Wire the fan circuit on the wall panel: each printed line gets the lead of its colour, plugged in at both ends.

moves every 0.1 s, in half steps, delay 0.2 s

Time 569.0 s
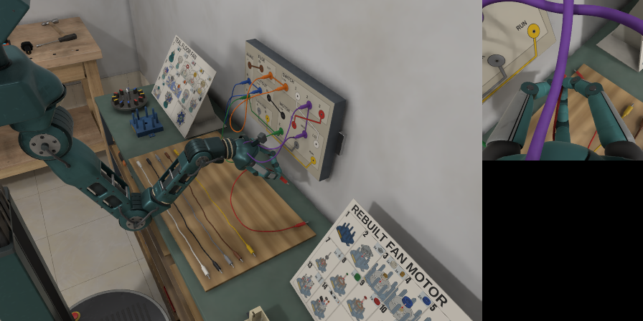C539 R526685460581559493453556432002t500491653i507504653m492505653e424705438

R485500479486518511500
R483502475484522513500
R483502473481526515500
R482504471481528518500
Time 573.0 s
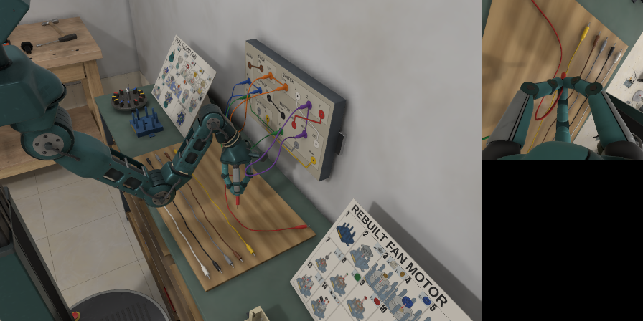C539 R498699456505594466412488454002t500491652i508504653m491505653e440692450

Ri499500499
hold
R498498510
R496498527
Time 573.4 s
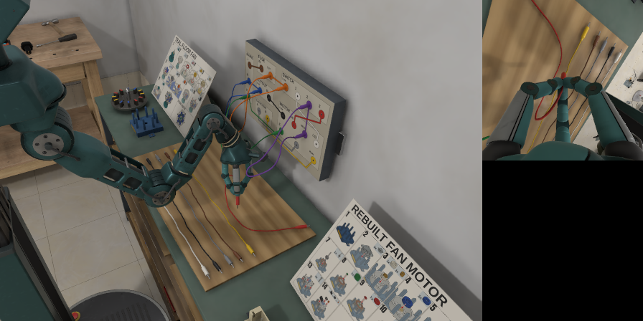C539 R498699456505594466412488454002t500491652i507504653m491505653e440692450

R496494534500492500500
R498488530499482498500
R499486524497474497500
R499484518496468495500
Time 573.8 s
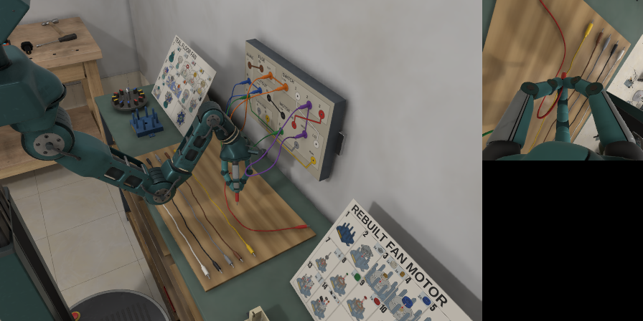C539 R497698460506594466413488452002t500491652i508504652m491505653e439691452

R500484516497464493500
R500484513497462493500
R500484513498464491500
R500484510498464491500
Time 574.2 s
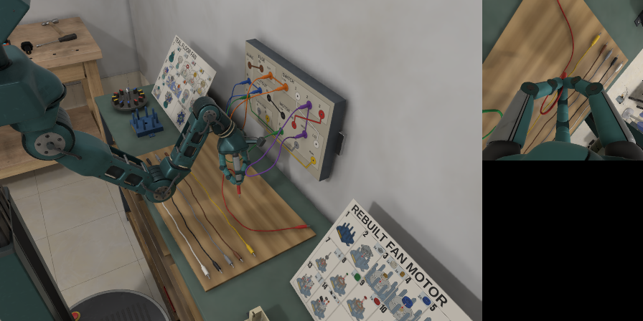C539 R498695464517593466425490434002t500491652i508504652m491505653e439691454

R502484509497464490500
R502484506498466488500
R501484507500466487500
R501484507499466486500
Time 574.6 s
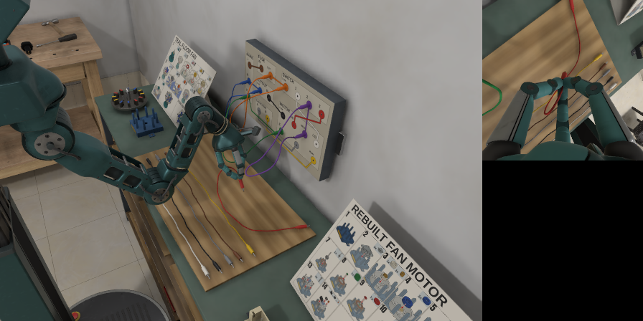C539 R499691467532590471445492417002t500491652i508504652m491505653e438693453

R502484506500466484500
R501486504500468484500
R501486504500468484500
R501486504501468482500
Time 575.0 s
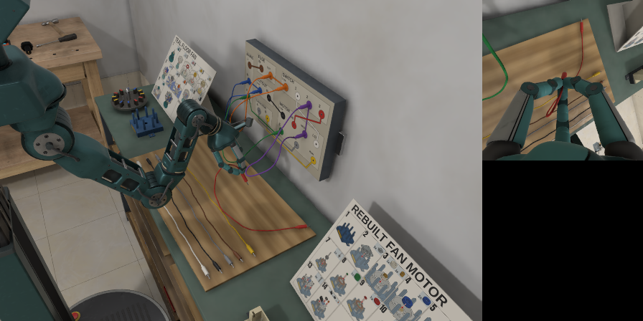C539 R499688469547586480467496406002t500491652i508504652m491505653e436695450

R501486504502468480500
R501484504502470477500
R501484502502470477500
R503486500502472477500
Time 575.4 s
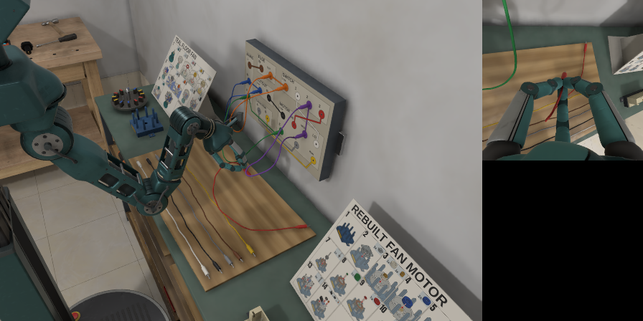C539 R500685470562578493489499401002t500491652i508504652m491505653e434698445

R504486502504472476500
R503486503504472476500
R501484502504474473500
R501484502506476472500
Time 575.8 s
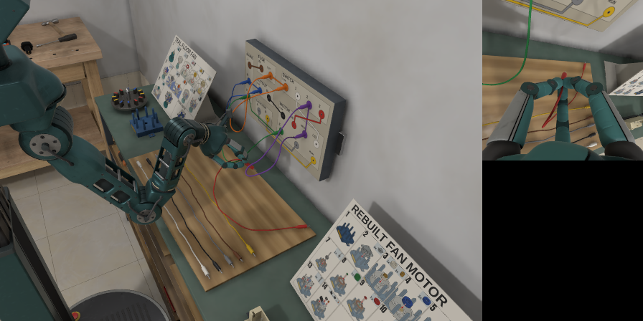C539 R501681471574567508510501401002t500491652i508504652m491505653e430701440

R503484500506476472500
R503484500506476472500
R504482502507478471500
R504482502509480470500
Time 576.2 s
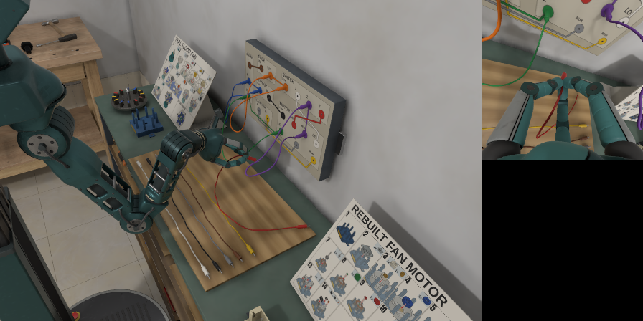C539 R501677472583551525529500404002t500491652i508504652m491505653e425704434

R503480500509480470500
R503480500509482470500
R504480499510484471500
R504480499509488472500
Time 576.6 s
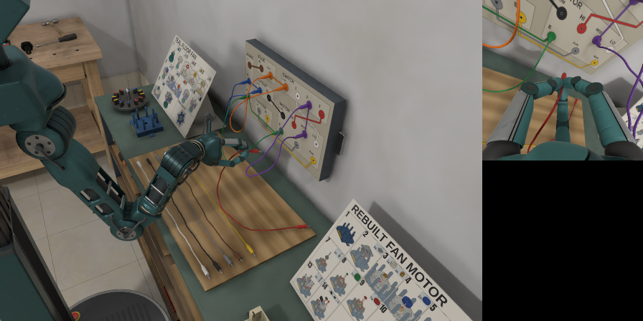C539 R502672472587530540543497410002t500491652i508504652m491505653e420707430

R504478499505492481500
R503478500503494487500
R503482500
R501492502
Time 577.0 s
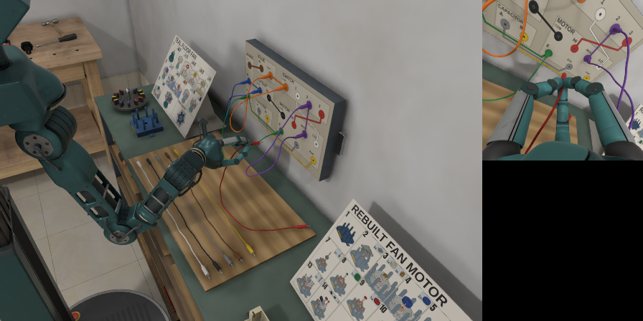C539 R503668472586512549550492414002t500491652i508504652m491505653e417708428

hold
hold
hold
R514496504
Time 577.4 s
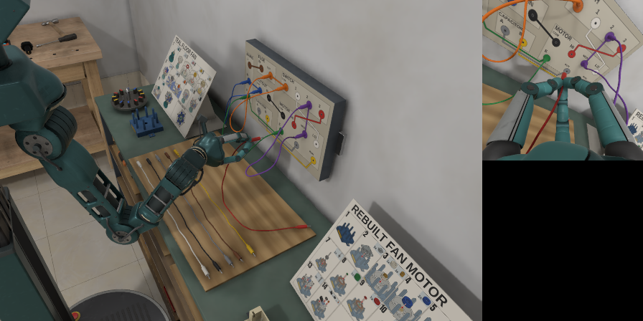C539 R503665473586510550551492414002t500491652i508504652m491505653e419707428

R530492509498500501500
R548486518498498501500
R559484522498498504500
R561486525498498504500
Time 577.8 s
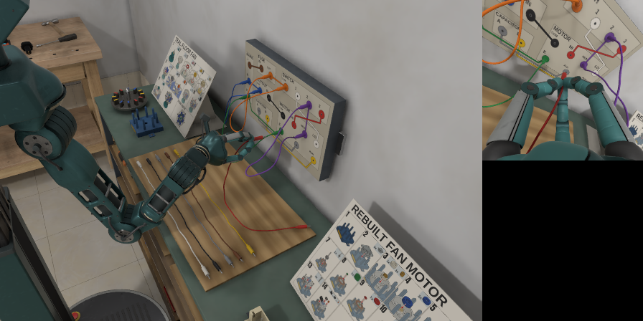C539 R506664473586510550551491414002t500491652i508504652m491505653e422706428

R559488525
R546494522
R532498518
R516500510
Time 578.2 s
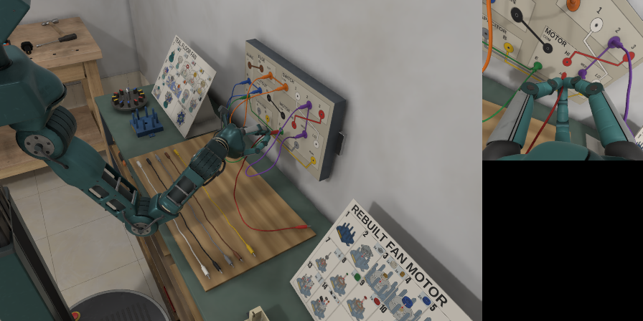C539 R519662478585512551552492415002t500491652i508504652m491505653e433700431

hold
hold
hold
hold
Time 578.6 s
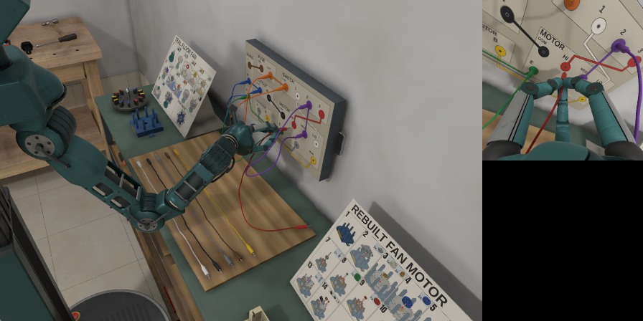C539 R523661481585512551552492415002t500491652i508504652m491505653e436698432

R503500500502496496500
R505498503505494493500
R508498504505494493500
R508498504504494492500
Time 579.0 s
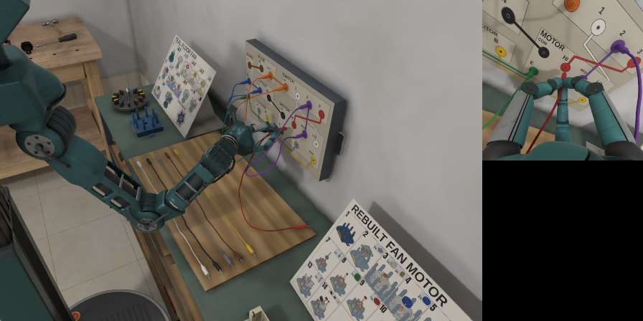C539 R524661481584510553554491416002t500491652i508504652m491505653e436698432

R509500505
R511500507
R512502506500498500500
R511504504
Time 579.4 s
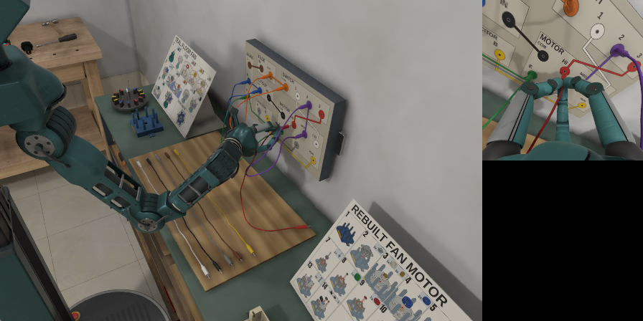C539 R525661482583506556556491418002t500491652i508504652m491505653e436698431

R509504505500500500500
R508498507
R505498503
R505500503
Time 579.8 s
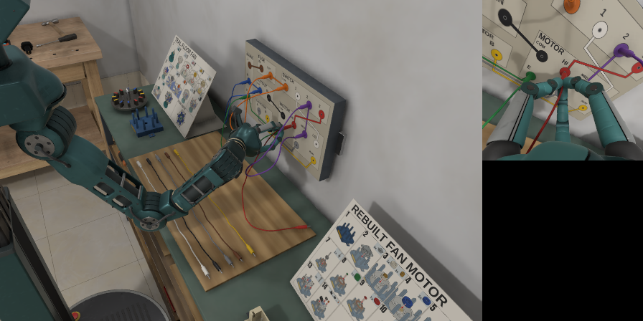C539 R528662483583505556557491418002t500492652i507504652m491505653e438697432

Rm504498497
Rm505497497
Ri499500501m507496497
Rt500500501m506496497
hold
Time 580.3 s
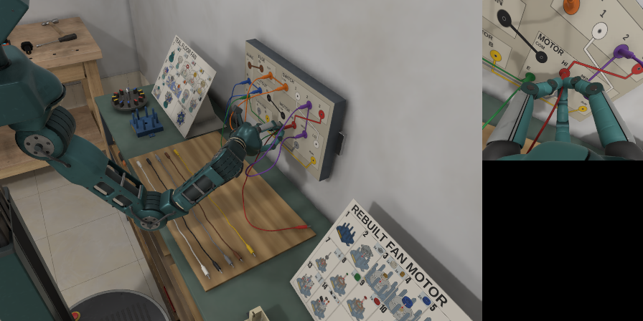C539 R528661483583505556556491418002t500492652i507504652m491505653e438697432

Ri498499499m507496496
Rt500502499
Ri498499498
R507500505t500503498i497498497m507496496
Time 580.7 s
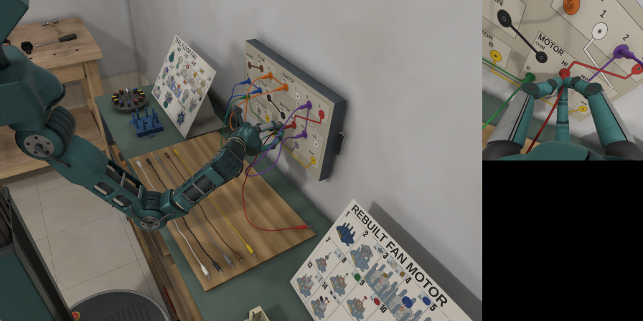C539 R528661483583505556556491418001t500491653i508504653m492505653e438697432

R511500507i497498496m508495495
R511502507t500504497
R511502507i496498497m509495495
R511502507t500505498i496498499
R513502507
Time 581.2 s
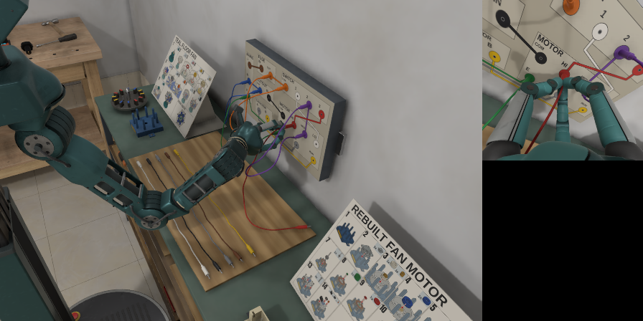C539 R529661484582505556557491418001t500491652i508504651m492504652e439696432

R518502509
R523504512
R525506515t500501500i500500501m501500500
R528506516i500500502
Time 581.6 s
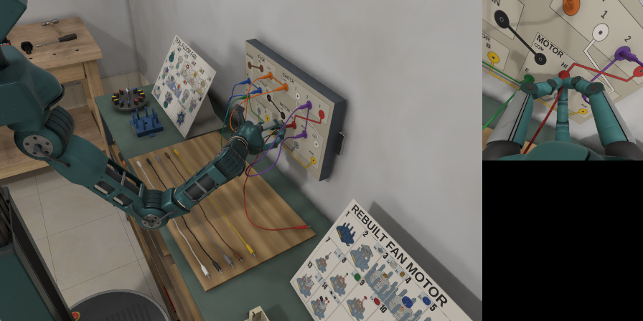C539 R529661484582505556557491418001t500491652i507504651m492504652e440696432

R531506516t500503500i498499502m501499501
R524504514t500505499
Rt500508497i496497500
Rt500509496i495497499
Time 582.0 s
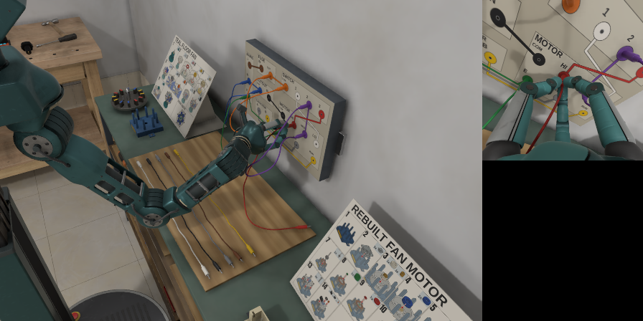C539 R531661485582505556557491418003t500489654i508505653m493504651e441695433

R525504515
hold
hold
hold
R511504507
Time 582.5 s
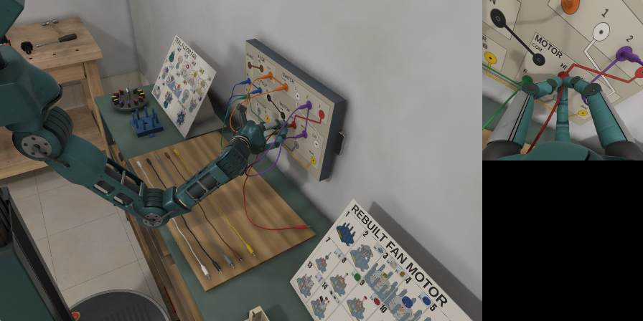C539 R531661485582505556557491418002t500490654i508505654m493504652e441695433

R500504500
R496504498t500502498i500500498
R495502497t500504497i502501499
R496500498t500505495i504502499
Rt500507494i502501498m501499500
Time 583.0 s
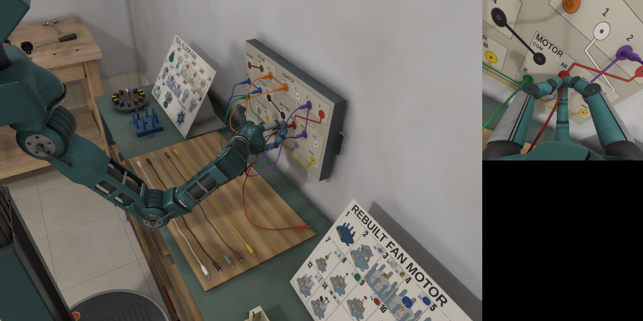C539 R530661484583505556556491418003t500490654i508505655m492505654e440696432

Rt500506495i498499497
Rt500505498i496498498
hold
hold
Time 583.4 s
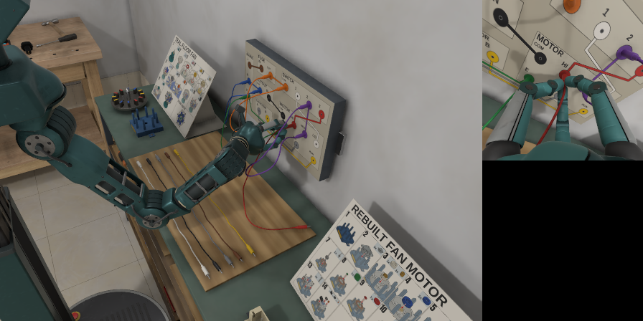C539 R530661484583505556556491418003t500494649i511506652m491505654e439696432

hold
Rt500492503i500500499m498501498
Rt500486503i505503499m494504497
Rt500485503m493504497
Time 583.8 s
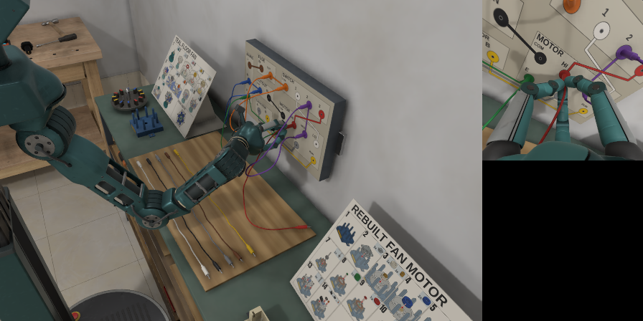C539 R530661484583505556556491418002t500495650i511506653m491505654e439696432

Rt500493500i504502500m495503499
Rt500500499m498501501
R500502503502506499500t500503500i500500501
R501502504503510495500t500502500
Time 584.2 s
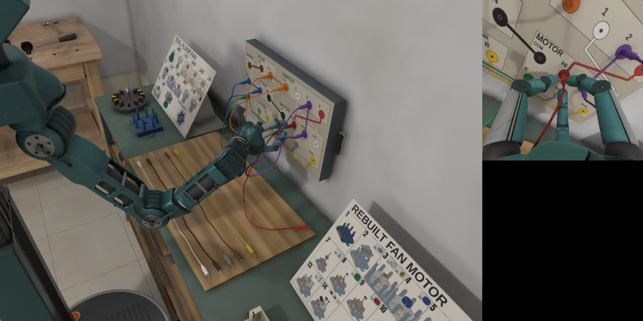C539 R530661484583505556556491418019t500480653i515508652m485508651e439696432

R501502504505512493500
R501500504503512495500
hold
hold
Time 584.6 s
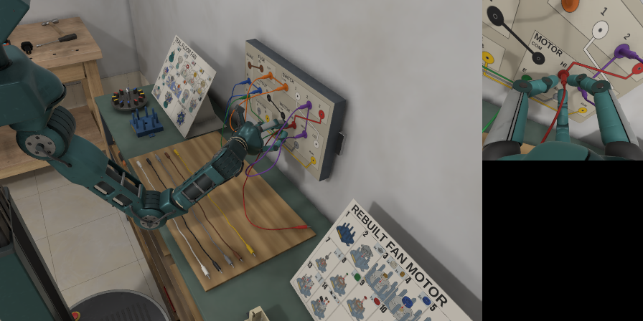C539 R530661484586502551551491415018t500483652i515509653m485509652e437698433

R502500499
hold
hold
hold
